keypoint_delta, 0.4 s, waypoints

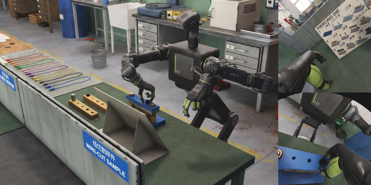R 23 791 1673, 0 100 0, 95 0 31, 19, tips 15 23 124, 15 71 125, 6 44 74, -10 40 66, -22 39 59. L 238 730 1406, 0 100 0, 77 0 63, 68, tips 15 -5 124, 24 -88 126, 6 -89 125, -10 -40 66, -21 -39 59. Base. Camera 939, -1 41 91, 100 3 0

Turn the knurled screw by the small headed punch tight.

R501500500507500502492500497t500508500i500499500m500500500r500500500l500500500 L500500500497500496504500502t500501500i500499500m500500500r500500500l500500500 B500500500
